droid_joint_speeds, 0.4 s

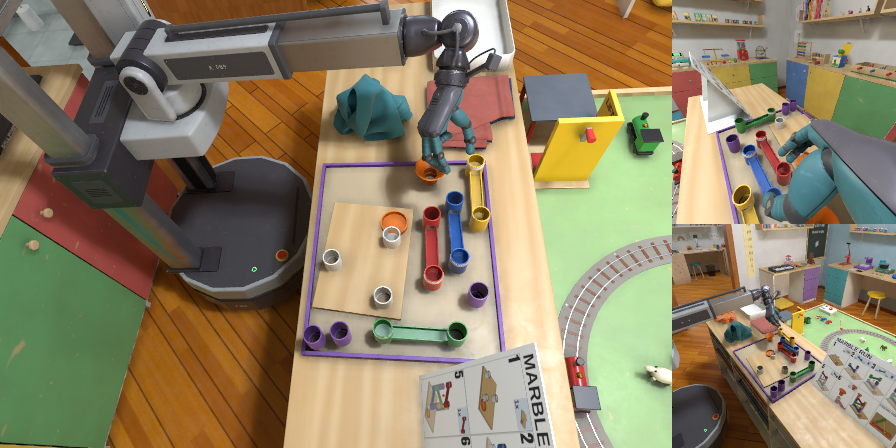R joints 11 97 226 -47 -98 140, 731 -295 945, 38 -44 -81, -81 -59 -5, 50, tips 15 15 122, 23 80 123, 6 80 123, -9 32 78, -18 32 70. Torso joints 515. Base. Camera 607 -832 1662, -13 48 -87, 99 3 -14

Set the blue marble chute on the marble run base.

[0.00, -0.23, 0.023, 0.04, -0.10, 0.17, 0.46, 0.000, 0.000, 0.000, 0.000, 0.000, 0.000, 0.000, 0.000, 0.000, 0.000, 0.000, 0.000, 0.000, 0.000, 0.000, 0.000, 0.000, 0.000, 0.000]
